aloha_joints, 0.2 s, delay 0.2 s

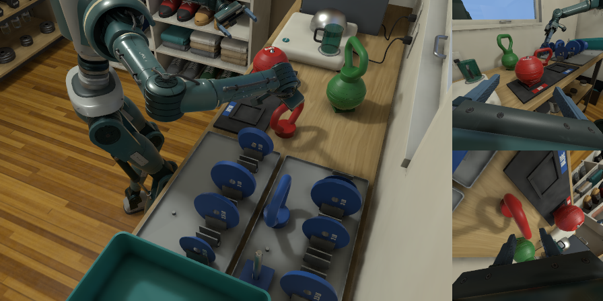R joints 62 89 -70 95 119 -56 -18, 456 -435 1001, 41 46 -78, -29 88 36, 48. L joints 53 37 -68 72 -25 51 -120, 544 56 974, 12 -99 -9, -93 -8 -35, 110. Torso joints 433. Base. Camera -68 -1176 1712, 28 63 -72, 91 -40 0
[0.922, 0.643, -1.184, 1.249, -0.444, 0.896, -2.092, 1.00, 1.081, 1.560, -1.216, 1.654, 2.084, -0.981, -0.314, 0.43, 0.433, 0.000, 0.000, 0.000]

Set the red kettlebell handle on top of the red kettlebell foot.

[0.920, 0.643, -1.184, 1.248, -0.444, 0.897, -2.094, 1.00, 1.259, 1.331, -1.228, 1.514, 1.772, -1.314, -0.119, 0.43, 0.434, 0.000, 0.000, 0.000]
